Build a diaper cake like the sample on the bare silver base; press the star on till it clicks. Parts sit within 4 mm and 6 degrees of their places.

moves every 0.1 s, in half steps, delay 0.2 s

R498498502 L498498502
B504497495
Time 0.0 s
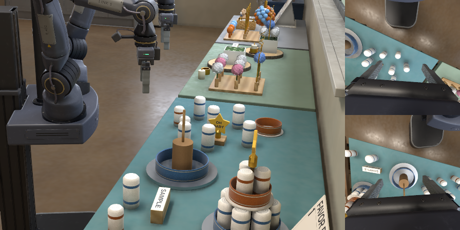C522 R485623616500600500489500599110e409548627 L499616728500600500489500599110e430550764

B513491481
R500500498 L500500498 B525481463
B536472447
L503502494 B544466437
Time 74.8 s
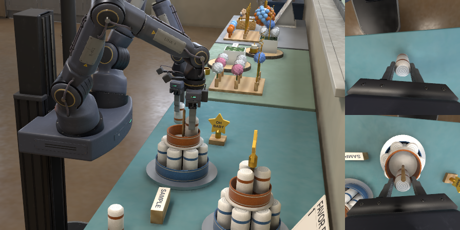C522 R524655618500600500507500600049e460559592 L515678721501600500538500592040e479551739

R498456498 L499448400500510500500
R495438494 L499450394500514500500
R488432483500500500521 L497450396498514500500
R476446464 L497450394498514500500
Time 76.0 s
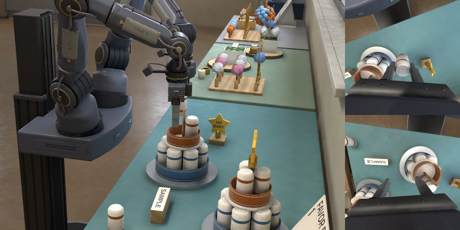C522 R509644592500600501502499600070e437552590 L515648661500600500560500580040e478550717

R442532410500494500500 L497450400500512500500
R444530411498494500500 L498456410500508498500
R444530409498492500500 L498462424498506498500
R444530409498492500500 L498472448
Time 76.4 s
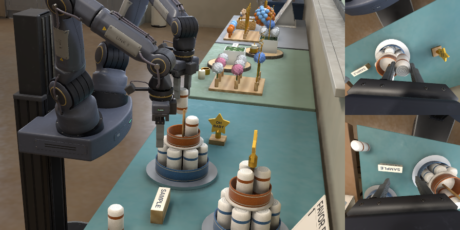C522 R497651572500600501497499600070e432552589 L515638639500600500568500574040e480553704

R444532411500494500500 L499482470
R446532413500494500500 L500490486500500500500
R446534411498494500500 L499494492
R447536415498494500500
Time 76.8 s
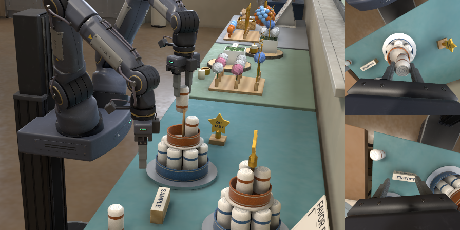C522 R486658553500600501492499600070e432554586 L515632627500600500569500572040e481556696

R447540419e503528457
R461540438500496500500
R473538459
R486530479
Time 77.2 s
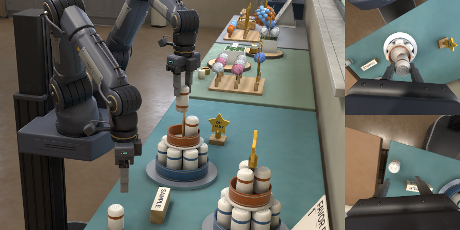C522 R475666535500600501488499599070e433558579 L515631626500600500570500572040e481557695

R493518493
hold
hold
R498498502
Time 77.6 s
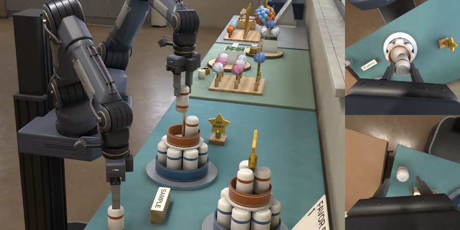C522 R472673529500600501486499599070e434562574 L515632626500600500569500572040e481557695

hold
L498498502
hold
L498498504
R500496504
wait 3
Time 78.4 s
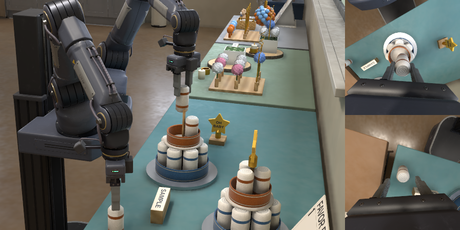C522 R472673529500600500487500599070e434562574 L515631626500600500569500572040e481557695

R498514504 L498512502
R498530504498500498500 L498530504
R498546504 L498552504
R498550504498500500464 L498566502
R498542504 L498574502
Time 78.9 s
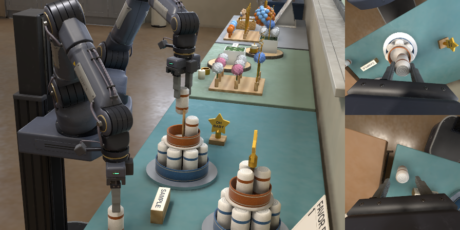C522 R472676529500600500487500599070e435563573 L515634626500600500569500572040e482557695

R498526502500500500500 L498572502
R498510500 L498558504
L498540502
L498524502
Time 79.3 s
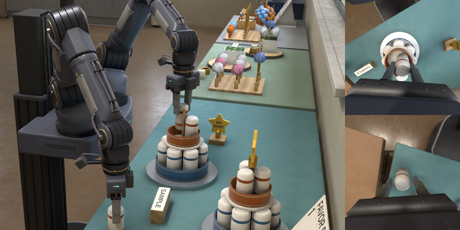C522 R472685529500600500487500599052e437567569 L515649626500600500570500572040e484560691

R498496502 L498512502498500500510
R498492502 L498502502498500500509
R498484504 L498500502
R503470506 L498500502
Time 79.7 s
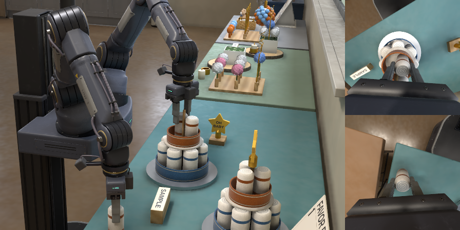C522 R472685529500600500487500599039e438568568 L515655626500600500570500572040e485561690

R505454513
R516442536500496500500 L498492504
R527438561500490500500 L498484504
R537440581500484500500 L498470502
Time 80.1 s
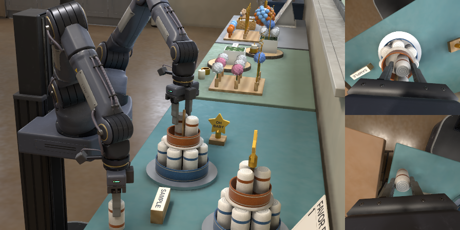C522 R472680530500600499487501599039e436565572 L515656626500600500570500572049e485561690

R540446590500480500500 L498458502
R542448594500476500500 L503450508
R544450594500476500500 L510452519500498500500
R545450596502476500500 L524468540500494500500
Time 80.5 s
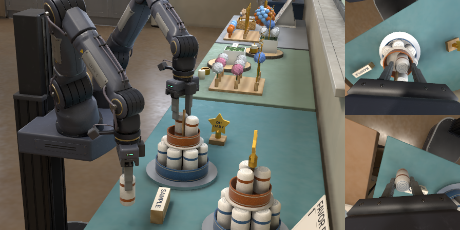C522 R479668545500600499477501597039e433557581 L515650626500600500569500572049e484560692

R542452594502476500500 L537488560500490500500
R543450596502474500500 L549508579500484500500
R544450594500476500500 L554518589500478500500
R545450596500476500500 L558526594500474500500
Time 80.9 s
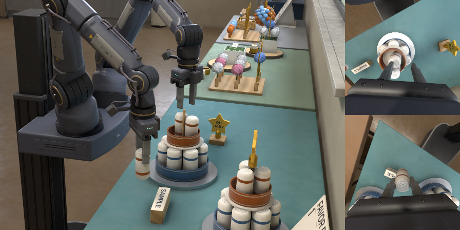C522 R488658564500600499460501592039e430552589 L520644633500600500567500574049e484557698

R542452594500476500500 L556526592500476500487
R542452592502476500500 L556524591500476500500
R542452592502476500500 L556524591502476500500
R544452594500476500500 L558526592502476498500
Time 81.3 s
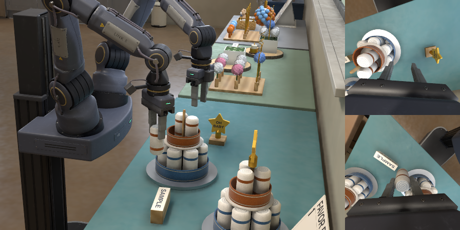C522 R498648584500600499444501583039e429551592 L532649652500600499553501585049e487556707

R542452590500478500500 L556526591500476498500
R537454582500484500500 L554528589500476500500
R532460571502490500500 L551532585500478500500
R521472548 L539536564500486500500
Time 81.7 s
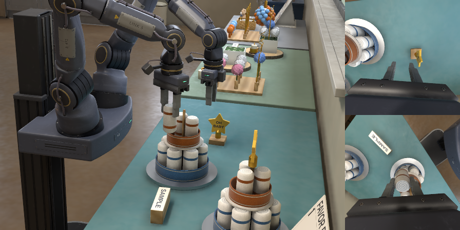C522 R507638603500600499431501572039e434551592 L544654670500600500538500592036e491557714

R511482529 L525538544500492498500
R504490516e510504495 L512530521
R503494510e507504493 L503520510
L500508502
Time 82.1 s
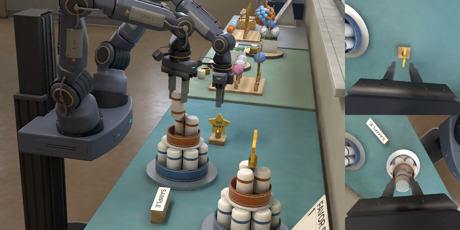C522 R512632613500600500428500569039e439552592 L552662684500600499527500596036e496560718

L498502500
hold
hold
hold
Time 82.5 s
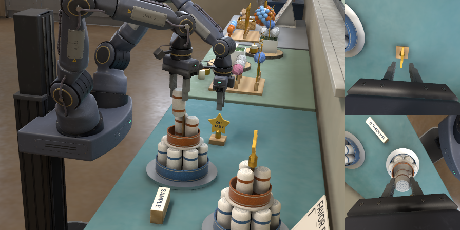C522 R513631615500600500428500569039e440552592 L553664685501600500527500596036e497561718

hold
hold
R498500498
L498500498
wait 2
L498498502
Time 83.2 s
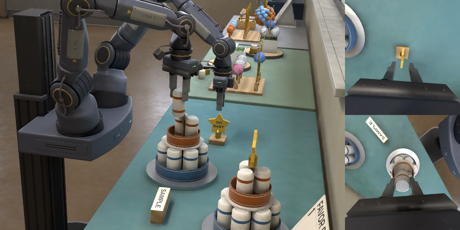C522 R512632614500600500428500569039e440552592 L553665685501600500527500596036e497561718

R498506502 L498506502
R498520502 L498518500500500502500
R498540500498500500500 L498538498
R498560500 L498554500
R498572500 L498562502
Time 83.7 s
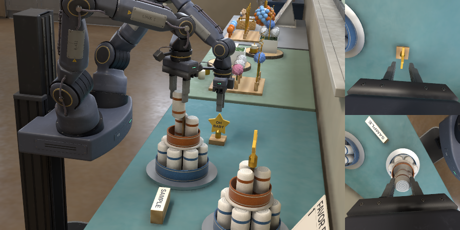C522 R512633614500600500428500569039e441552591 L553666685500600500527500596036e498561717

R496574500 L498556502
R496564500 L498544500500500500464
R498548502 L498528500
R498532502 L498514500
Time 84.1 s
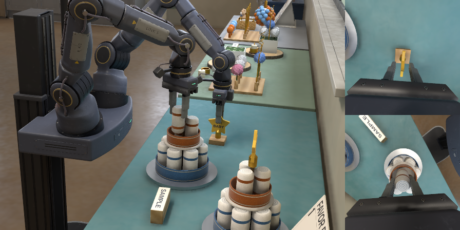C522 R512647614500600499428500569039e446555590 L553678685499600500527500596036e504566714

R498518502
R498506500500500498510
R498500500500500498509
R498500500500500500500
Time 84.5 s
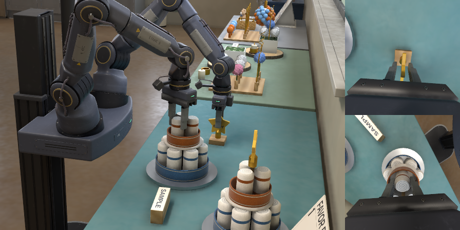C522 R512655614500600499428500569039e450556589 L553682685499600500527500596023e505568713

hold
hold
hold
L498496502
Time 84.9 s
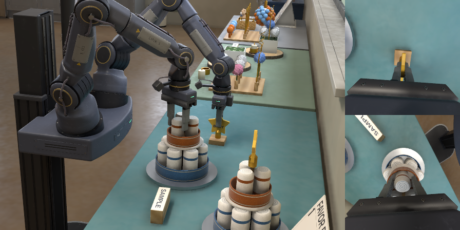C522 R512656614500600499428501569048e450556589 L553682685499600500527500596007e505568713

L500490502
R498496502 L498476500
R498490502 L498460500
R498480500 L493442489500504498500
R498468500 L483430472500512500500
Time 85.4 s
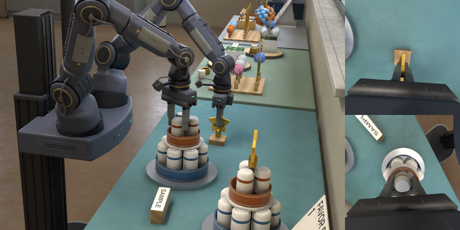C522 R512656614500600499428500569048e450556589 L553680685499600500527500596007e504567714

R496456498 L473428457502522500500
R492444497 L471438451502532500500
R481446488 L468450449500538500500
R465462474 L470458449498540500500
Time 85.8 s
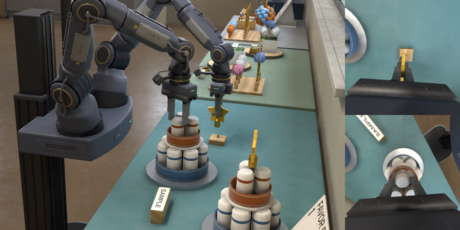C522 R512648614500600499428501569048e445554590 L550666678500600501537499593007e497561714

R445482460 L471460451500538500500
R428494445 L471462453500538500500
R419500438 L471462451500538500500
R415504437 L471462451500538500500
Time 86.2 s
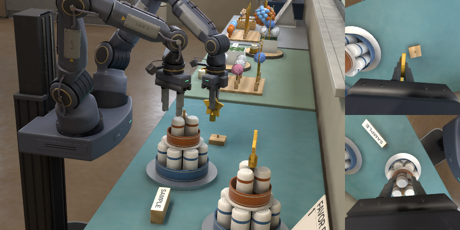C522 R506642609500600499428501569048e436552592 L544658669500600500559500581007e494559714

R417504439 L473460451500538500500
R419502438 L473462453500540500500
R430500447 L471462453500538500500
R441498458 L471462453500538500500
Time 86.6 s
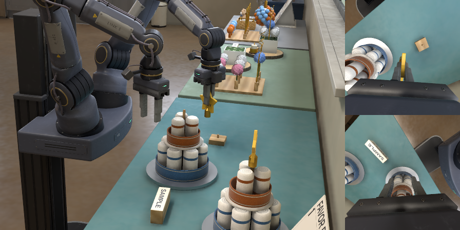C522 R489642596501600500428501569048e419549599 L539650658500600501579499562007e492558712

R461498472 L473462453498538500500
R474498483 L471462453498540500500
R487498493 L471462453500538500500
L471462453500538500500
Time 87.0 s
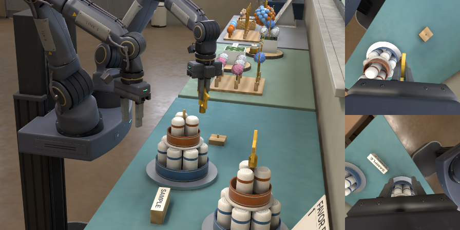C522 R477642586501600500428501569048e410548606 L533642648500600500593500538007e491558709

L471462453500538500500
L473462453500538500500
R498498502 L471460451500538500500
L468458447500538500500
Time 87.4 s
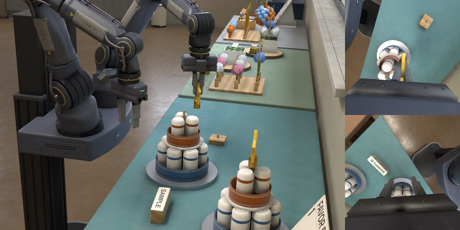C522 R476642585500600499428501569048e409548607 L527634637500600500600500507007e490559703

L466464445500534500500
L466470445500524500500
L473482455498516500500
L481498472
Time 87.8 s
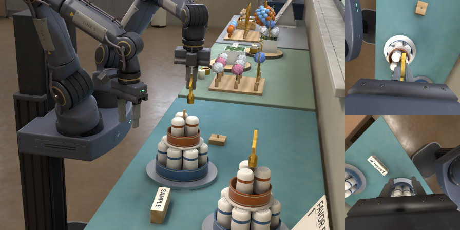C522 R476642585500600499428501569048e409548607 L521627626500600501599500483007e490560698

L491510487
L496510496500500500500
L498506500
hold
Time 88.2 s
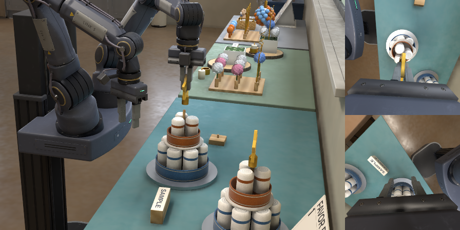C522 R476642585500600499428501569048e409548607 L517626619500600500597500476007e489562692

hold
hold
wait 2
L498498504
hold
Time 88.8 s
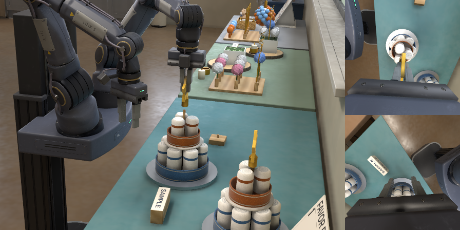C522 R476642585500600499428500569048e409548607 L517627619500600500597500476007e489563692

L498498504
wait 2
L496506504
L494512505
L496516504
L498516504
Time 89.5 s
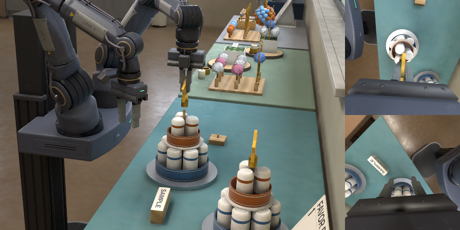C522 R476642585500600499428500569048e409548607 L517628620500600500597500476007e489562692

L498518502
L498518502
L498520502
L498522504
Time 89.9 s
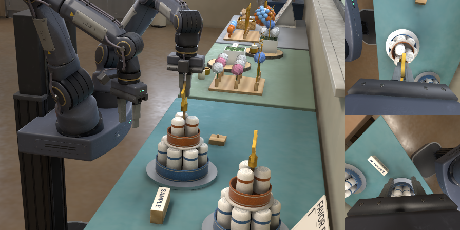C522 R476642585500600499428500569048e409548607 L517631619500600500597500476007e489563693

L498522504
L498520504
L498528504
L498532504
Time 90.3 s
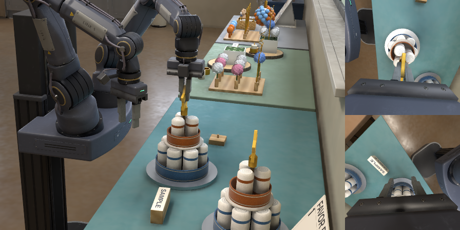C522 R476642585500600499428501569048e409548607 L517634619500600500597500476007e490563692

L498534504
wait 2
L498522504
L498512504
L498502504
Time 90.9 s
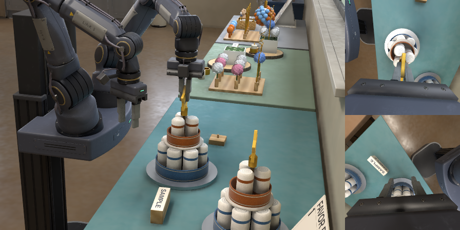C522 R475642585500600499428501569048e409548606 L517635619501600500597499476007e490563692

L498496504
L498494504
hold
hold
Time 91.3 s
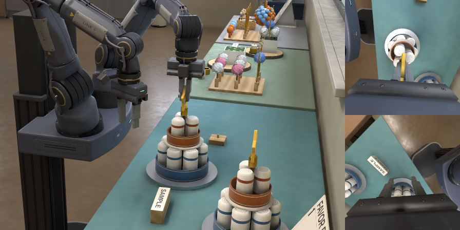C522 R476643585500600500428500569048e409548606 L517635619500600500597500476007e490563692

L496496504
L496498504500500500516
hold
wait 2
L498498504
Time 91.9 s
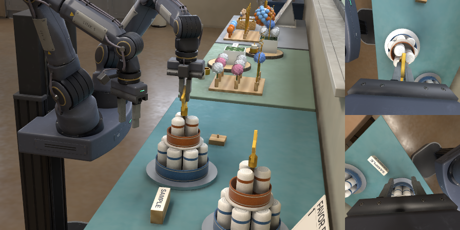C522 R476642585500600499428500569048e409548607 L517635619500600500597500476007e490563692

hold
L500496502
L498484502
L498466502
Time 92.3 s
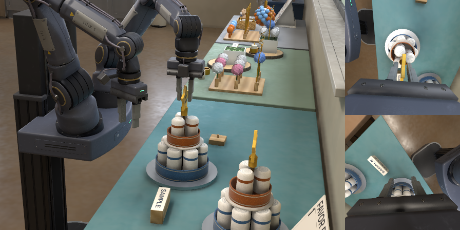C522 R476642585500600499428500569048e409548607 L517634620500600500597500476023e490563692

L498444502
L498428504
L495432511500494500500
L492446521500486500500
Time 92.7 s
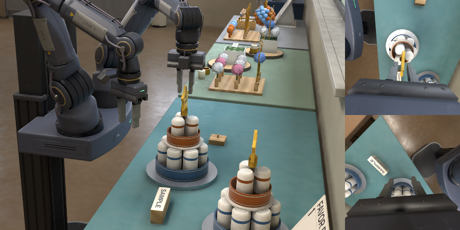C522 R476642585500600499428500569048e409548607 L517626620500600500597500476023e489562693

L490468539500476500500
L488486554500470500500
L485498562500466500500
L483502564500464500500
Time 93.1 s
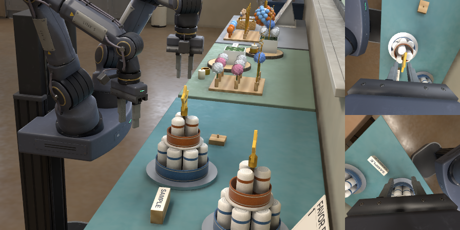C522 R476642585500600500428500569048e409548607 L516617625500600500599500489023e486559696

L483504566500464500500
L485502564500466500500
L484500560500468502500
L486500556500474502500
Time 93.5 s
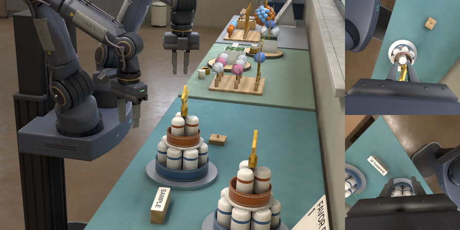C522 R476642585500600500428500569048e409548606 L513617638500600500599500514023e482553708

L489498543500484500500
L492498533500492500500
L494498519
L497498508
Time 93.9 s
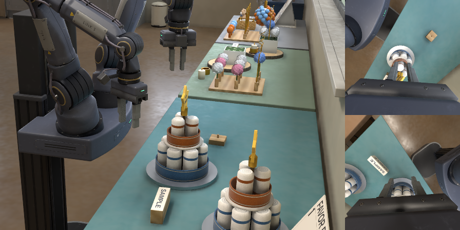C522 R476642585500600500428500569048e409548606 L510617648500600500596500530023e477549718

hold
hold
hold
hold
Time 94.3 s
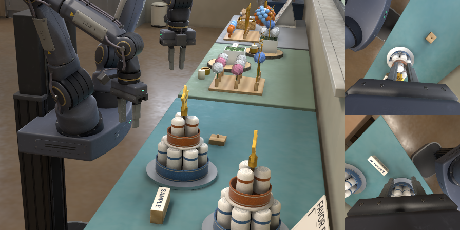C522 R476642585500600499428500569048e409548606 L510617649499600500595501530023e476549720

hold
hold
hold
hold
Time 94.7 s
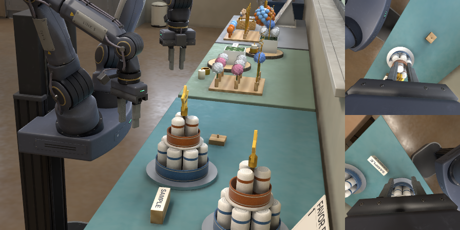C522 R476642585500600499428500569048e409548606 L510617649499600500595501530023e476549719

done
